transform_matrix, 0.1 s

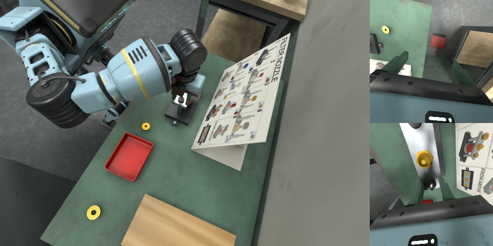R 564 -183 125, 0 0 -100, 100 5 0, 38. L 487 221 197, 0 0 -100, 0 100 0, 110. Base. Camera 674 -513 650, -10 43 -90, 90 43 10
right matrix: -0.050 0.999 0.002 0.564 0.999 0.050 0.001 -0.183 0.001 0.002 -1.000 0.125; gripper: 0.038
left matrix: -1.000 -0.001 0.001 0.487 -0.001 1.000 0.000 0.221 -0.001 0.000 -1.000 0.197; gripper: 0.110
base: 0.000 0.000 0.000

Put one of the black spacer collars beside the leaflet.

right matrix: -0.049 0.999 0.003 0.564 0.999 0.049 0.001 -0.183 0.001 0.003 -1.000 0.124; gripper: 0.013
left matrix: -1.000 -0.001 0.000 0.487 -0.001 1.000 0.000 0.221 0.000 0.000 -1.000 0.197
